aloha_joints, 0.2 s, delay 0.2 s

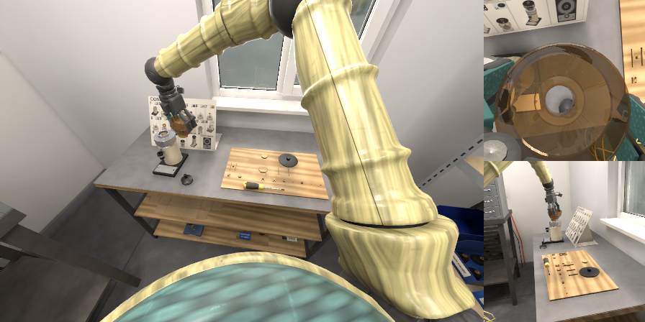R joints 129 4 45 82 -49 -66 102, 823 72 267, 12 -11 -99, -74 -67 -2, 107. Torso joints 614. Camera 129 -21 666, 69 -18 -70, -26 -97 0
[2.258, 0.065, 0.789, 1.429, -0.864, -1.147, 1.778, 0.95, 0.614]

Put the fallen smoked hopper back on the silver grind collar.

[2.251, -0.080, 0.810, 1.299, -1.004, -1.143, 1.571, 0.92, 0.613]
